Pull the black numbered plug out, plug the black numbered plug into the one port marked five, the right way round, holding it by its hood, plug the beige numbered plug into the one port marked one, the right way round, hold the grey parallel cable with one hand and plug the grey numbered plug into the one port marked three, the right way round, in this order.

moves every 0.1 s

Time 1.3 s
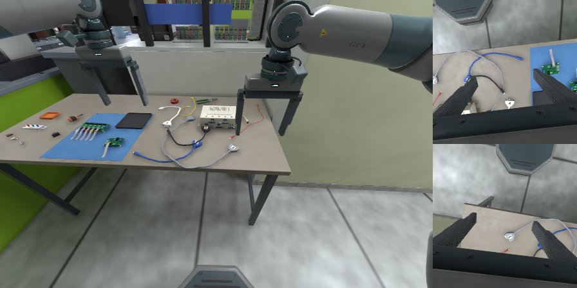C543 R533573340500600500400500501128e614517316 L417563370500600500400500501128e370509300

R501499499 L501499499
B502500499
B509501497
B518502494
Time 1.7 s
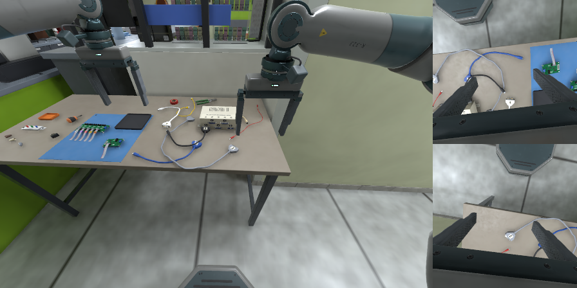C543 R534572341500600500400500501128e614517317 L417563370500600500400500501128e370509301

B527502491
B535502487
B543503485
B549504483
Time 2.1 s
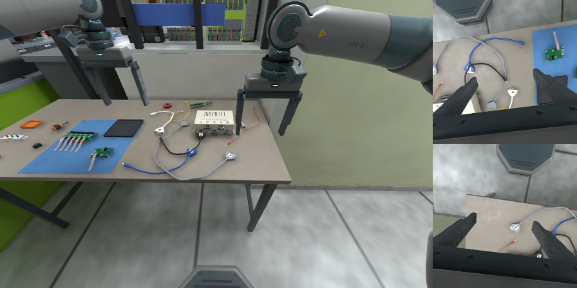C543 R533573341500600500400500501128e613517315 L417563370500600500400500501128e370509298

B553504482
B556503480
B557503479
B557504479
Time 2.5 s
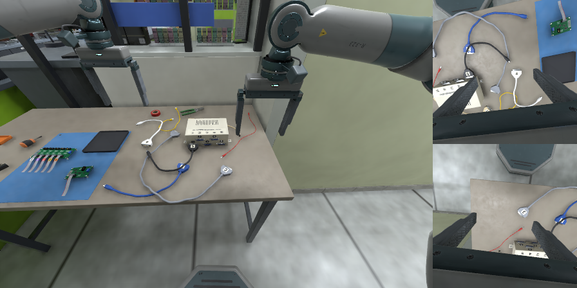C543 R534573341500600500400500501128e614517316 L418563370500600500400500501128e370509300

L501498498 B555504480
B552504482
B548503484
B542503486
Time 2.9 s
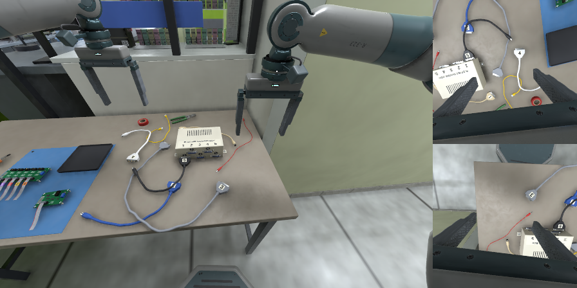C543 R534573340500600500400500501128e614517314 L417563370500600500400500501128e369509297

B534502488
B525502490
B517501494
hold
